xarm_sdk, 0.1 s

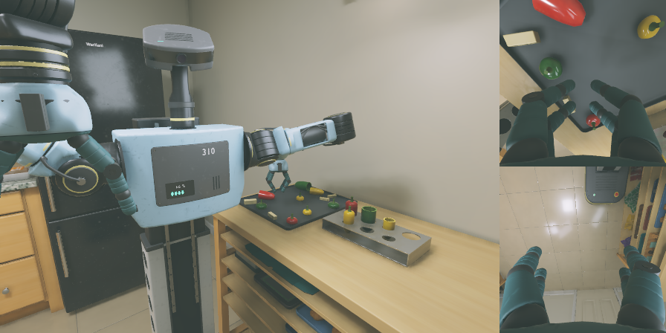R 381 -250 1219, 0 0 -100, 0 100 0, 112, tips 19 -66 131, 19 66 131, -19 66 131, -19 -66 131. L -149 479 966, 1 0 -100, 49 87 1, 21, tips 19 19 131, 19 -18 131, -19 -18 131, -19 18 131. Base. Camera 717 -216 1330, -82 52 -23, 54 84 -1
right.set_servo_cartesian([381.2, -249.7, 1219.0, 179.9, -0.1, 180.0])
right.set_gripper_position(850)
right.move_thumb(18.6, -65.8, 131.2)
right.move_index(18.6, 65.7, 131.2)
right.move_middle(-18.6, 65.7, 131.2)
right.move_ring(-18.6, -65.7, 131.2)
left.set_servo_cartesian([-149.1, 478.9, 965.9, 179.6, 0.2, 150.4])
left.set_gripper_position(157)
left.move_thumb(18.6, 18.6, 130.8)
left.move_index(18.6, -18.3, 130.8)
left.move_middle(-18.6, -18.4, 131.3)
left.move_ring(-18.6, 18.2, 131.1)
base.move(0.0, 0.0, 0.0)

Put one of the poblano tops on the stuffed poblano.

right.set_servo_cartesian([380.8, -249.7, 1219.1, 179.9, -0.1, 180.0])
left.set_servo_cartesian([-198.3, 450.4, 958.2, 180.3, -0.1, 142.0])
left.move_index(18.6, -18.0, 130.7)
left.move_ring(-18.6, 17.4, 131.1)
